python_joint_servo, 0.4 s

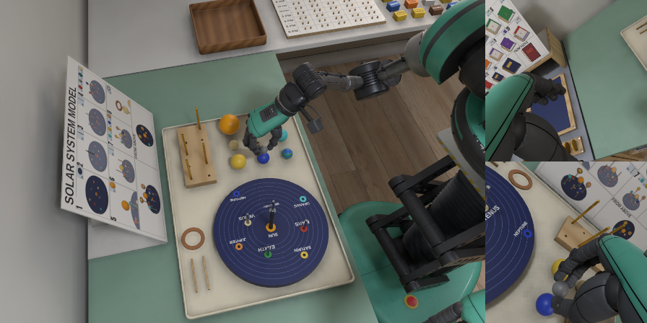R joints 21 30 -4 126 21 -96 24, 491 -263 100, -2 -1 -100, 99 -10 -1, 15, tips 15 30 124, 24 60 126, 6 60 125, -10 42 60, -21 40 55. L joints 71 75 -25 136 81 -100 52, 404 252 320, 0 0 -100, -100 -1 0, 96, tips 15 12 123, 21 -106 124, 4 -106 125, -12 -107 122, -28 -104 102. Torso joints 202. Base. Camera 717 257 911, -17 -52 -84, -94 34 -2
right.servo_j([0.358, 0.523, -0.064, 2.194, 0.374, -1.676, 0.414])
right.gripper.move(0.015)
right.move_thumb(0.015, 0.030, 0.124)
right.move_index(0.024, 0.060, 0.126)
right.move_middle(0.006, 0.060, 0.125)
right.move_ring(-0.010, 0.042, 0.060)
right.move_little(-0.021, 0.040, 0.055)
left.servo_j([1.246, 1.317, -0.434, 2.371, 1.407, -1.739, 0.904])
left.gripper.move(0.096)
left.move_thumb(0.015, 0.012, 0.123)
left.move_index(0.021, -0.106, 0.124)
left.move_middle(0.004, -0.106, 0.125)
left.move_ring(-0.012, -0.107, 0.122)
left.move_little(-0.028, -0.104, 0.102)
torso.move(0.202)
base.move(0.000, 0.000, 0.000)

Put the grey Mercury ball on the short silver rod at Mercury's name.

right.servo_j([0.564, 0.420, -0.291, 2.119, 0.392, -1.717, 0.362])
right.gripper.move(0.000)
right.move_thumb(0.016, 0.037, 0.122)
right.move_index(0.023, 0.055, 0.124)
right.move_middle(0.006, 0.058, 0.124)
right.move_ring(-0.011, 0.042, 0.059)
right.move_little(-0.021, 0.040, 0.054)
